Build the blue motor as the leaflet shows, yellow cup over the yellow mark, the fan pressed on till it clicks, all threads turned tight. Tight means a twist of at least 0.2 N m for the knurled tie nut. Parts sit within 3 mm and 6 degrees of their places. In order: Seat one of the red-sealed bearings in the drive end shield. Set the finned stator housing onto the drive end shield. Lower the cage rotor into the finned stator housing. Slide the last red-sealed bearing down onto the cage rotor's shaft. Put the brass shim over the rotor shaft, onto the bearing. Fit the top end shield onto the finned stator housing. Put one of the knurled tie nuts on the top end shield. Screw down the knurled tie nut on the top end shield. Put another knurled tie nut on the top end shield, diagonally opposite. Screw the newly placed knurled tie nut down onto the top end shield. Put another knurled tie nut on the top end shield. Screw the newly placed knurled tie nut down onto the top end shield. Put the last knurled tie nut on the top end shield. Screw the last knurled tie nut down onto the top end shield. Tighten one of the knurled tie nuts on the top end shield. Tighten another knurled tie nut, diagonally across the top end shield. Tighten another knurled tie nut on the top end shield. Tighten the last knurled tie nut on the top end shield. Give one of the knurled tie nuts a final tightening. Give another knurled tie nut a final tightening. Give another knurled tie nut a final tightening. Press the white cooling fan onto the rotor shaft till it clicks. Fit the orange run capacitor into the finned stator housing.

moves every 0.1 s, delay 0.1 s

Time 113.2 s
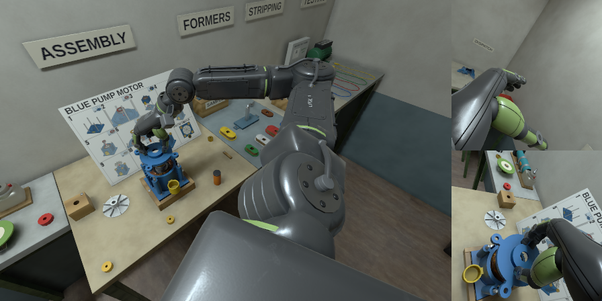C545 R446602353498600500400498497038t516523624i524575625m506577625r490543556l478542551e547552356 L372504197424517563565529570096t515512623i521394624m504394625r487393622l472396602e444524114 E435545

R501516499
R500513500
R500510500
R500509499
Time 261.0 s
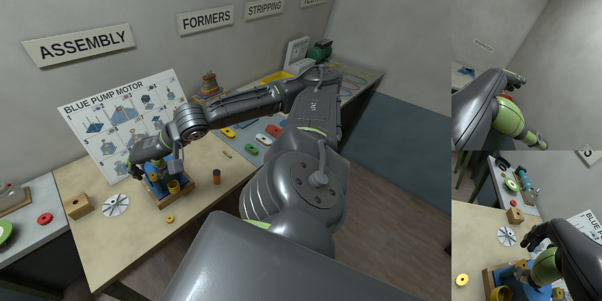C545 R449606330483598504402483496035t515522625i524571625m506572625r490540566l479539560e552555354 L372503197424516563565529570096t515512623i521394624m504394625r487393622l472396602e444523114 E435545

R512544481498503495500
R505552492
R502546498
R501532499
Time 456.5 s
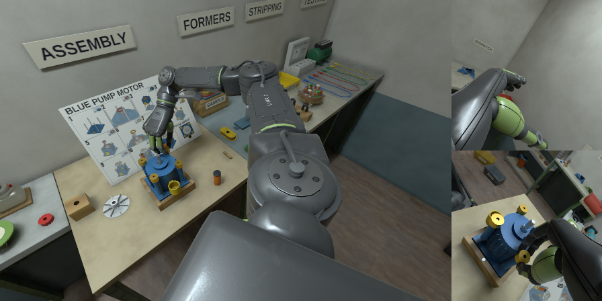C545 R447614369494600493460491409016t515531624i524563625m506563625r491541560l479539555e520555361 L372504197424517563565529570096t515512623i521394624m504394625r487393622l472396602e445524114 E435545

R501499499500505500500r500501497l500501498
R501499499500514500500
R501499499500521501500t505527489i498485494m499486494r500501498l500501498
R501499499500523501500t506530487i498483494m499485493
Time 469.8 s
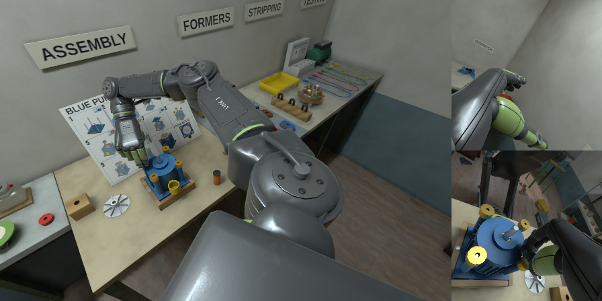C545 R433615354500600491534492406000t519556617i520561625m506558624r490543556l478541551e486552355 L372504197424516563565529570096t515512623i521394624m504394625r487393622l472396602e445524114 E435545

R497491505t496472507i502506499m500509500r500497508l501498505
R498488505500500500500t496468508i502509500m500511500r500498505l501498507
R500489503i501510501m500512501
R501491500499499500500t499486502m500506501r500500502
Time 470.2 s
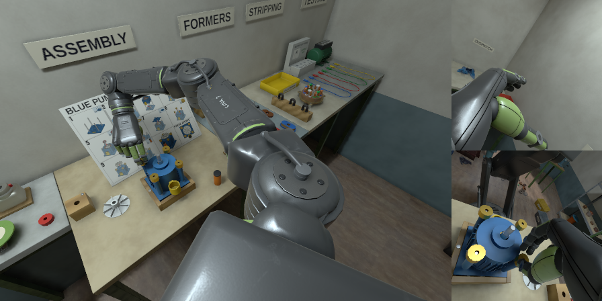C545 R433611355501600491534492406021t516531624i523567625m507567625r490540563l479539557e487551354 L372505197424517563565529570096t515512623i521394624m504394625r487393622l472396602e445524114 E435545

R501493499t500496500l500500502
Rr500500502
Rm500499500r500500502
hold
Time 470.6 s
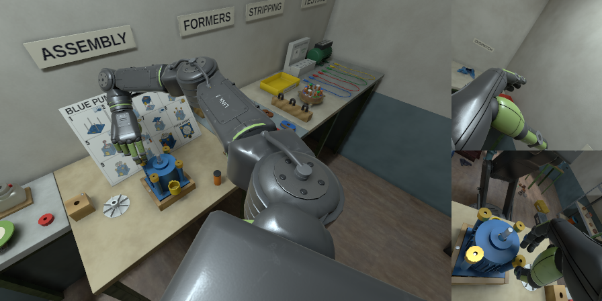C545 R432609355500600490535491407032t515523624i524570625m507571625r490540565l479539560e486550354 L373504197424516563565529570096t515512623i521394624m504394625r487393622l472396602e445524114 E435545

hold
R501497499501496501500t500502500i500499500m500499500
R501494499502490502500t500511498i500495499m500495499r500500499l500500498e495494498
R500494498503480503500t500506499i500497499m500497499r499500500l500500499e488491495
R499496498503471502500t500499500i501500500m499500500l501500500
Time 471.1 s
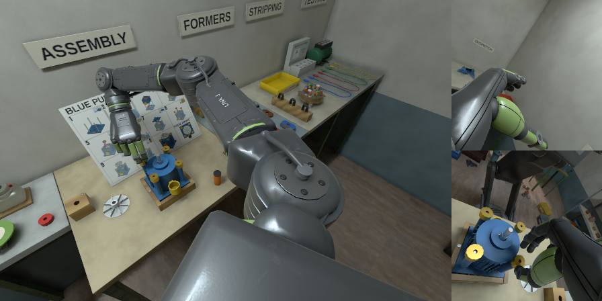C545 R432608355499600492542493409028t515526624i524569625m507569625r490540566l479539559e486549354 L373504197424517563565529570096t515512623i521394624m504394625r487393622l472396602e445524113 E435545

R498501497501467500500i500502501m500502501r500500501l500500501
R498507498500470498500
R499512499499479497500
R500514500499489498500
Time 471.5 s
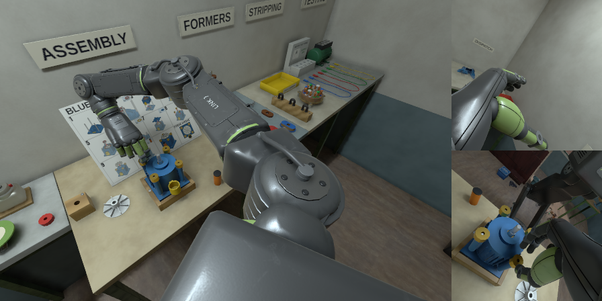C545 R432610355501600495577495436028t515526624i524569626m506569626r490540566l478539559e478549349 L373505197424517563565529570096t515512623i521394624m504394625r487393622l472396602e445524114 E435545

R501512500
R501507500
R501502500500500500500
hold
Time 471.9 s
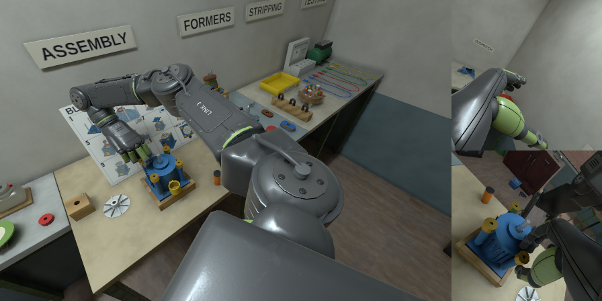C545 R431615354504600494582493444029t515525624i524569626m507569626r490540566l478539560e474552347 L373505197424517563565529570096t515512623i521394624m504394625r487393622l472396602e445524114 E435545

R501499499
hold
Rt500505501i500494500m500494500
hold
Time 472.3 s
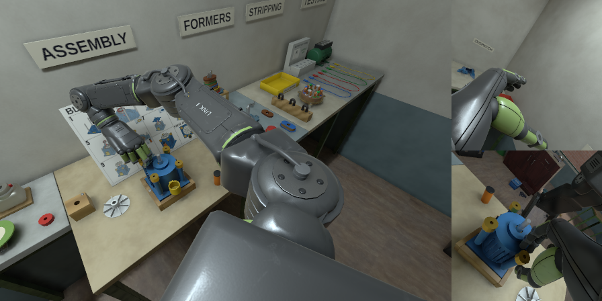C545 R431615354504600494583493444029t515525624i524569626m507569626r490540566l478539560e474552347 L373505197424517563565529570096t515512623i521394624m504394625r487393622l472396602e445524114 E435545

Rt500505500i500493499m500494499
Rt500506500i500493500m500494500
Rt500508498i499496499m500496499
Rt502521493i498490497m499491496r500500497l501501498
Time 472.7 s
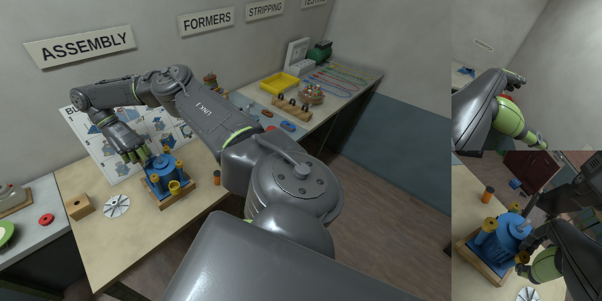C545 R431615354504600494583493444019t515529625i524563626m507563626r490540566l478539560e474552347 L373505197424517563565529570096t515512623i521394624m504394625r487393622l472396602e445524114 E435545

Rt503532486i497485493m499486492
Rt504534485i498483493m499484492r500500497l501501497
Rt504534485i497481493m499483492r500500497
Rr500500497l500500498
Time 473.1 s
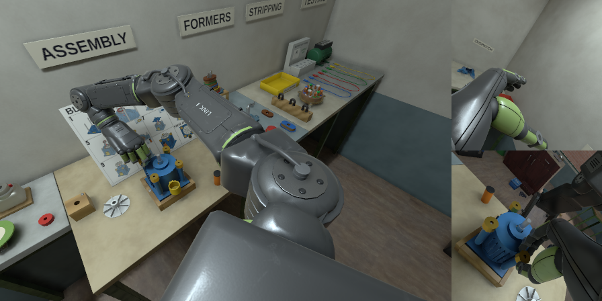C545 R431615354504600494583493444015t515532624i524563625m506562625r490540563l479540557e474552347 L373505197424517563565529570096t515512623i521394624m504394625r487393622l472396602e445524114 E435545

Rt503533485r500500497l500500498
Rm500484493r500500497l500500498
hold
Rr500501497l500501498
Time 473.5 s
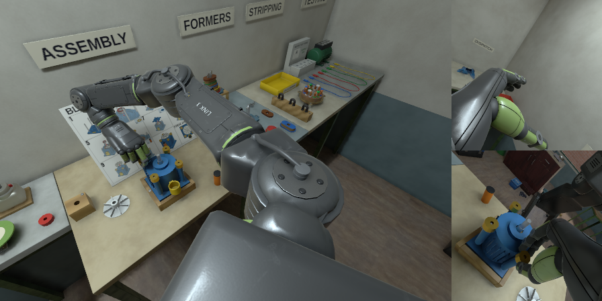C545 R431615354504600494583493444015t515532624i523562626m505562625r490540559l479540554e475552347 L373505197424517563565529570096t515512623i521394624m504394625r487393622l472396602e445524114 E435545

R501499499500502500500
R502499500500510500500e501499501 Le500499501
R502499500500518500500m500484492r500501499l500501498
R502499500500522500500
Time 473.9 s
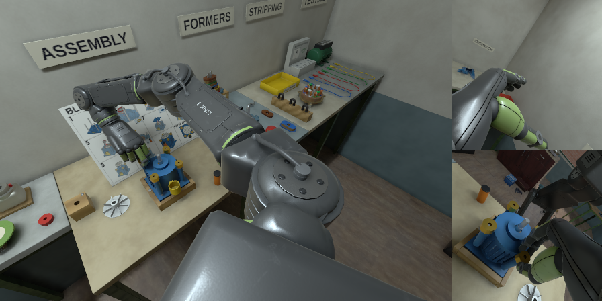C545 R431615355504600494577493436015t513532624i523562626m506562626r490541557l478541553e475552347 L373504197424517563565529570096t515512623i521394624m504394625r487393622l472396602e445524114 E435545

R502499500500522500500
R502499499500514500500t509533485i498484493m498482491r499501499
R501499499
Rt513534485i497485494r499501499
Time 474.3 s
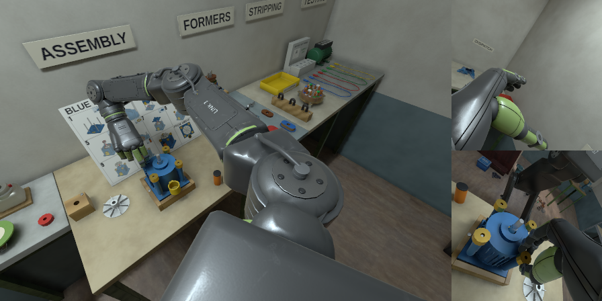C545 R432615355502600492558493419014t509532624i524559625m506563626r490542556l478542551e479552350 L373504197424517563565529570096t515512623i521394624m504394625r487393622l472396602e445524113 E435545

hold
R501499499500501500500t513538481i495482492m501481490
R502499499500504501500t514543477i495478490m501478489
R502499499500508501500t514544475i496477489m501478488
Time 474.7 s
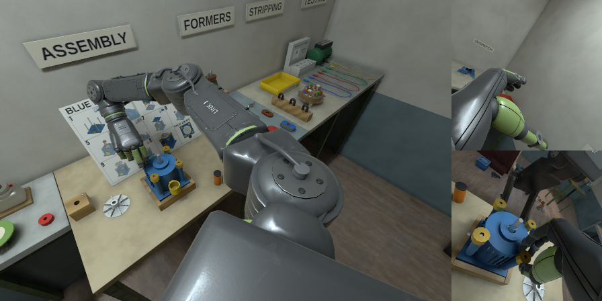C545 R432615355502600492558493419014t510532624i524561625m504562625r490542556l478542551e479553350 L373504197424517563565529570096t515512623i521394624m504394625r487393622l472396602e446524114 E435545

R501499499500509500500t515544475
R502499501500510500500m499480489
R504499502500510499500i504474489m501483491
R507499503500510499500t511544475i504473489m500487494
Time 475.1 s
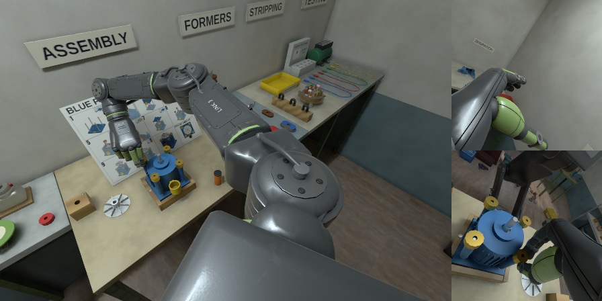C545 R431615354500600492546493412012t514533624i517563625m506556623r490542556l478542551e482553352 L373505197425517563565529570096t515512623i521394624m504394625r487393622l472396602e446524114 E435545

R509499504500510499500e509497505
R511500505500509499500t506542476i494475489m496488493
R510499504500505499500
Rt510539478i496472488
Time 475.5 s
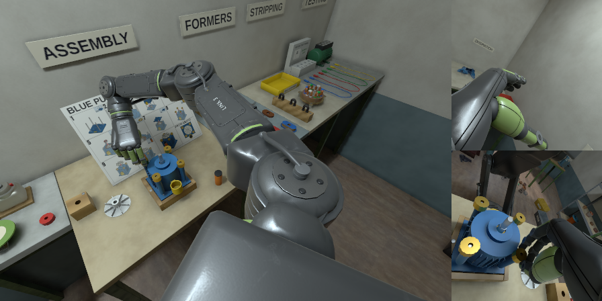C545 R431615354499600491534492406003t511537623i524564626m505546618r490542556l478542551e486552354 L373505197425517563565529570096t515512623i521394624m504394625r487393622l472396602e447524114 E435545

R509500503501500499500t512541477i495469487m500493497
hold
R509500503t511542476i499470487
Rt507534484i497477492m499494497
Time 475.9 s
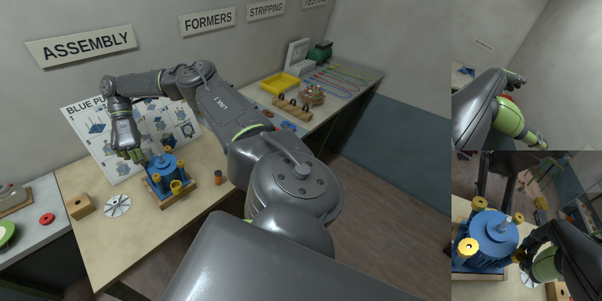C545 R431614354498600491534492406003t511536623i524563627m507546619r490542556l478542551e487552354 L373505197425517563565529570096t515512623i521394624m504394625r487393622l472396602e447524114 E435545

Rt502513496i498493498m499498499
Rt500499500i498502500m499501500
Rt500498499i499504500m500504500
Rt500496499i499506499m501507500
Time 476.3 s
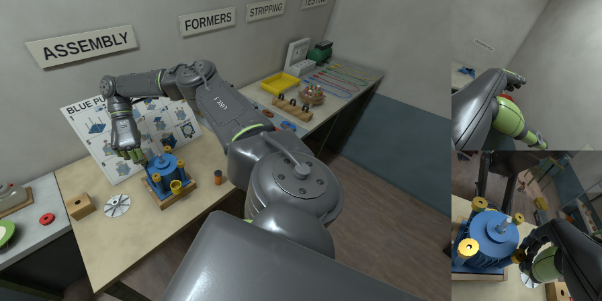C545 R431614354498600491534492406006t510534624i523565627m506545618r490542556l478542551e487552354 L373505197424517563565529570096t515512623i521394624m504394625r487393622l472396602e447524114 E435545

Rt503488500i499511499m501522505r500500503l501498502
Rt504487501i501507499m501528507r500499504l500499503
Rt504492501i501501500m500533509r500498507l501498506
Rt502499501m500532509r500500504l500499504
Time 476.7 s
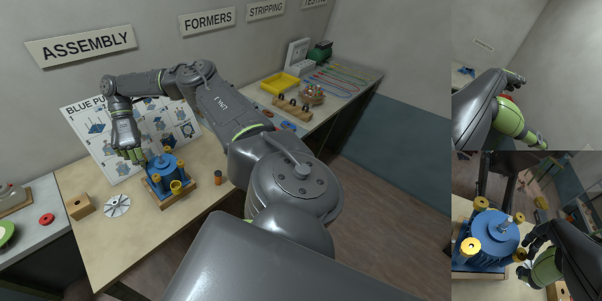C545 R431614354498600491533492406028t513523624i522574626m506557619r490542559l478541553e487552354 L373505197425517563565529570096t515512623i521394624m504394625r487393622l472396602e447524113 E435545

Ri501497499m500517504r500500504
Ri501498499m500496500r500500502l500500502
R498498499m500488499r500500502
R498496499r500500502
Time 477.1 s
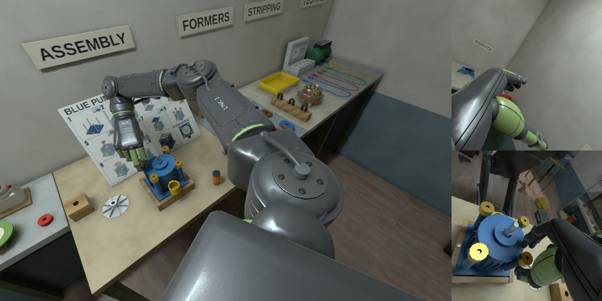C545 R432615355500600492533492406036t515523624i524570625m506579626r490541564l478539557e486552354 L373504197424516563565529570096t515512623i521394624m504394625r487393622l472396602e445524114 E435545

R499493499l501500501
R500491499500500501500r500499501l501500501
R501490499
R501490499499500501500
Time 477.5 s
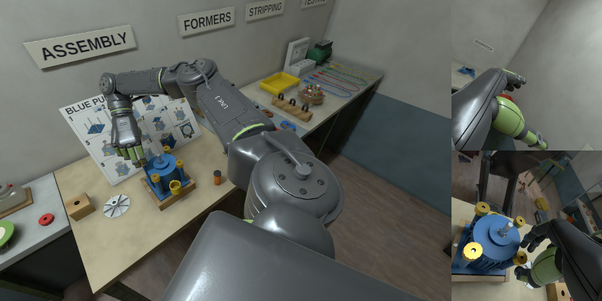C545 R432612355499600492534492406032t515523625i524570625m506571625r490541566l479539559e486551354 L373505197424517563565529570096t515512623i521394624m504394625r487393622l472396602e445524114 E435545

R500492499
R499495499
R500497499
hold
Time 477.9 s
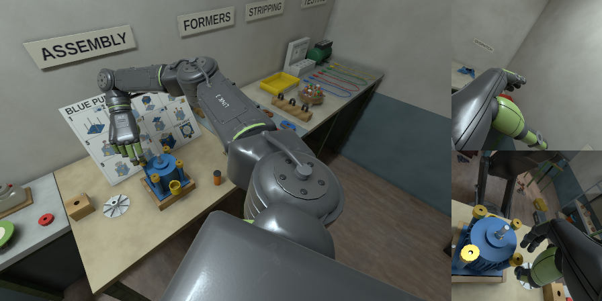C545 R431609354499600491534492406032t515523625i524570625m506571625r490540566l479539559e487550354 L373505197424517563565529570096t515512623i521394624m504394625r487393622l472396602e445524114 E435545

hold
R501499500
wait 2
R501497499501496501500t500501500i500501500
R502494500502490502500t501509498i499497500m500496499
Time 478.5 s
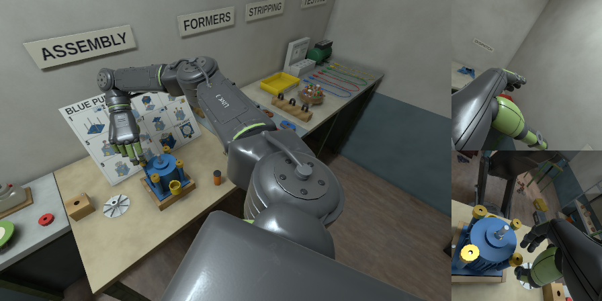C545 R431609354499600491534492406032t515523625i524570625m506571625r490540566l479539559e486550354 L373504197424517563565529570096t515512623i521394624m504394625r487393622l472396602e445524114 E435545

R502494500503479502500t500501500i500498500m500498500
R502496499503470501500t501511497i499495499m500495498r500500499e481494491
R501501499502467499500t500496501i500500501m500500501r500500501e476495488
R501506500500469497500i500501501
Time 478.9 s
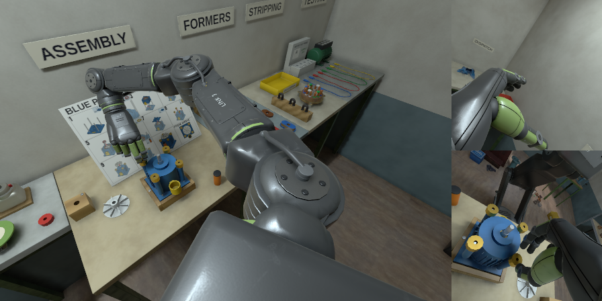C545 R431608354498600494559496420025t515528624i524568625m506568625r490540566l479539559e483548352 L373504197424517563565529570096t515512623i521394624m504394625r487393622l472396602e445524114 E435545

R501511500499479497500r500500501
R501514500499489498500
R502512500
R502508500
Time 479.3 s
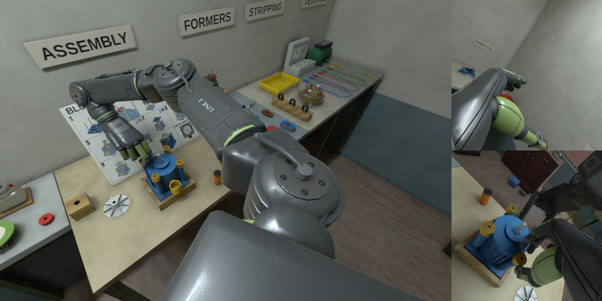C545 R432612355503600494582494443029t515525625i524569626m506568626r490540566l479540559e476550348 L373505197424517563565529570096t515512623i521394624m504394625r487393622l472396602e446524114 E435545

R502503500500500500500
hold
hold
hold
Rt500506500i500494500m500494500
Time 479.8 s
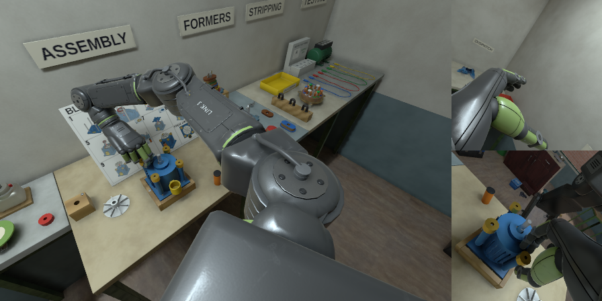C545 R432615355504600494583493444029t515525625i524569626m506568626r490540566l479540559e475551348 L373504197424517563565529570096t515512623i521394624m504394625r487393622l472396602e445524114 E435545

hold
Rt500506500i500493500m500494500
Ri500493500m500499500
Rt500500499i500493499m500499499
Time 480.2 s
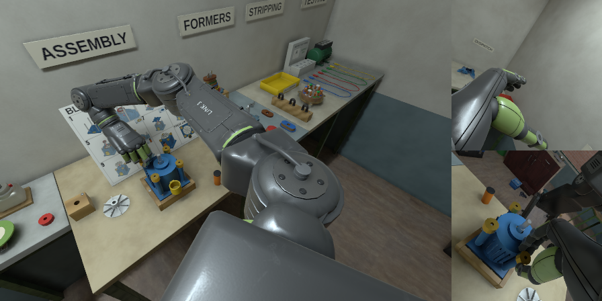C545 R432615355504600494583493444019t515529625i524563626m506564626r490540566l479540559e475551348 L373504197424517563565529570096t515512623i521394624m504394625r487393622l472396602e445524114 E435545

Rt500508498i499496499m500495498r500500499
Rt502520493i498491496m500489495r500500497l500500498
Rt503528490i498488495m500486494
Rt503525491m500487495r500500497l501500497
Rr500500497
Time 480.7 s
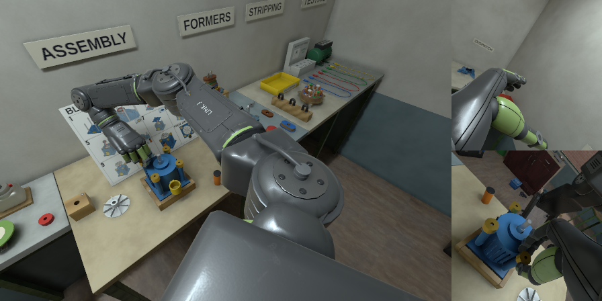C545 R432615355504600494583493444016t515531624i524561626m506563625r490540564l479540558e475551348 L373504197424517563565529570096t515512623i521394624m504394625r487393622l472396602e445524114 E435545

Rl501501498
Rr500500497l500500498
hold
Rt502525491m499487494r500501497l500500498
R501499500500505500500
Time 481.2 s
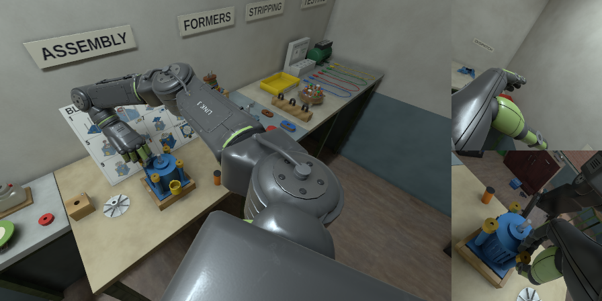C545 R432615355504600494583493444016t516531624i525560626m507563626r490540560l479540554e475551348 L373504197424517563565529570096t515512623i521394624m504394625r487393622l472396602e445524114 E435545

R501499500500515500500t503526490i497487495m499486494r500501497l500501498
R502499500500521500500
R503499500500523500500t505528489i497486495m499485493r500501498l500501498
R502498500500518500500t508531487i497486494m499483492e509499506
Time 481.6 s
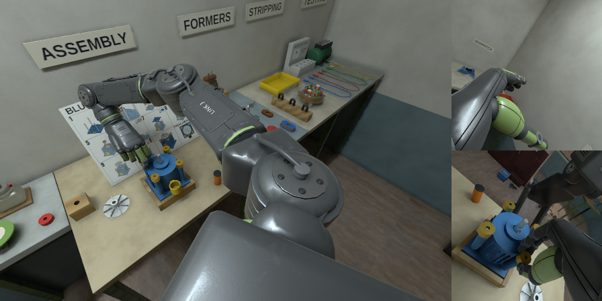C545 R432615355503600493571493430015t512531624i524559625m506563626r490541557l478541552e477552349 L373504197424517563565529570096t515512623i521394624m504394625r487393622l472396602e445524114 E435545

R501498499500509500500t509533486i497486494m499481491r500501499l500501499
Rt506532486i497488495r499501499
hold
hold
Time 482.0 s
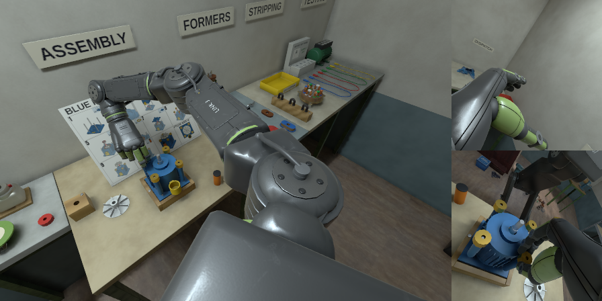C545 R432615355502600493558493419013t515532624i524557625m507564626r490542556l478542551e480552351 L373504197424517563565529570096t515512623i521394624m504394625r487393622l472396602e445524113 E435545

R500499498500509501500
R499499498500519501500
R499498498500523500500
R498498497500522500500t508532486m498479490r500501500
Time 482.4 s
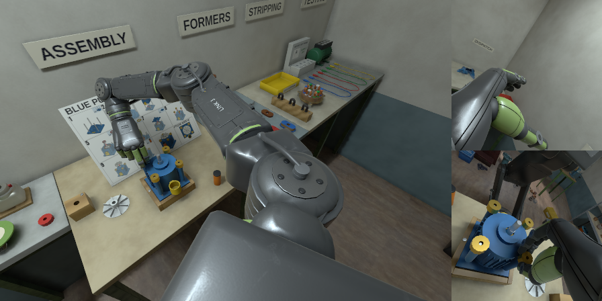C545 R432615355501600492539493408013t511532624i524556624m507565626r489542556l478542551e485553353 L373504197424517563565529570096t515512623i521394624m504394625r487393622l472396602e445524113 E435545

R497498497500514501500
hold
R495498497500502501500t499521491i499492497m500476489
Rt497516492m501482492
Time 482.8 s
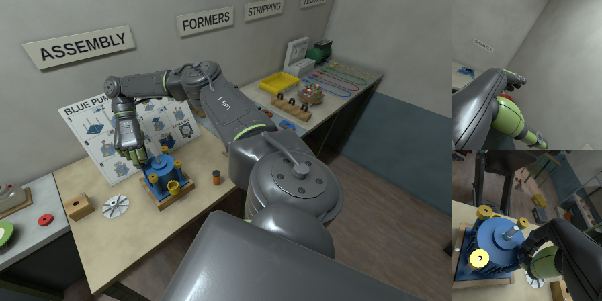C545 R432615354500600492528492404000t523548619i523554624m504562625r490543556l478542551e487553355 L372504197424516563565530570096t515512623i521394624m504394625r487393622l472396602e444524114 E435545

Ri498488495
Ri497487495m500483492
R495497501t495507497i498493497m499489495r500499502l500499501
R496496501t492489503i499504500m499500498r500499503l501499503
R497492502500500501500t491477505i500513500m499509499r500498508l501498507
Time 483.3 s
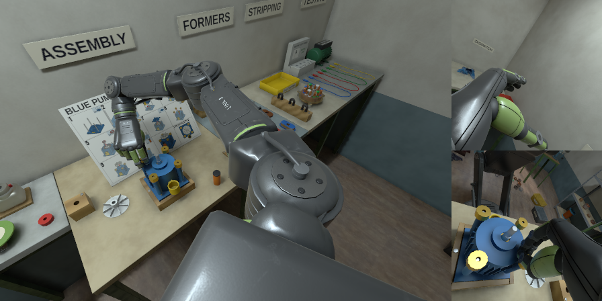C545 R433615354500600492527492404000t524548619i524556625m508561626r490543556l478542551e488553355 L372504197424516563565529570096t515512623i521394624m504394625r487393622l472396602e444524114 E435545

R497489502t491475505i501513500m499510499r500499505l501499505e498492499 Le500500500
R498490501t490474504i500510500m499509500l500499502
R502492500m499504500r500500502l500500502
R504492500t499497500m500500501
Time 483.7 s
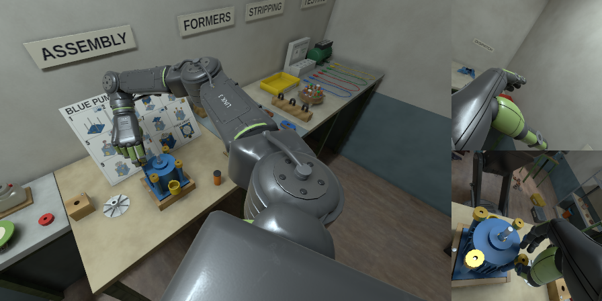C545 R432611355500600492527492404029t515525624i525569625m506570625r490541563l478540557e488551355 L372504197424517563565529570096t515512623i521394624m504394625r487393622l472396602e445524114 E435545

R504494500t501502500r500500502
R502497500r500500502l501500501
R501498500500500499500
Rr500499501
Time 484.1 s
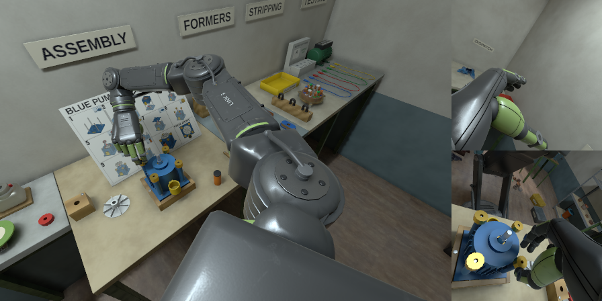C545 R433609355500600492527492404033t515522624i524570625m506570626r490541565l478540559e489550355 L373504197424516563565529570096t515512623i521394624m504394625r487393622l472396602e445524114 E435545

Rt500501500l500499501
hold
hold
R501497499501496501500i500501500m500499499
